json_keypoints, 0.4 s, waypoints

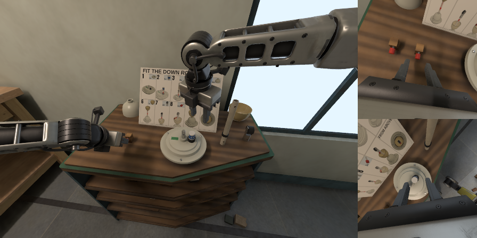R 471 -48 213, 21 -13 -97, -66 -75 -4, 42. L 458 263 82, 60 -4 -80, -7 -100 0, 40. Base. Head 3 38. Camera 126 5 465, 79 4 -62, 5 -100 0
{"right": {"points": [446.0, -31.9, 329.1, 491.3, -24.4, 214.0, 450.2, -70.6, 211.5]}, "left": {"points": [386.5, 267.8, 177.7, 456.0, 232.9, 81.5, 460.3, 293.0, 81.7]}, "base": [0.0, 0.0, 0.000], "head": [0.054, 0.664]}

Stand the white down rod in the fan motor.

{"right": {"points": [425.1, -91.6, 374.0, 476.9, -67.8, 264.0, 458.7, -126.8, 260.1]}, "left": {"points": [386.3, 267.9, 177.8, 455.8, 233.1, 81.5, 460.1, 293.3, 81.8]}, "head": [0.052, 0.664]}
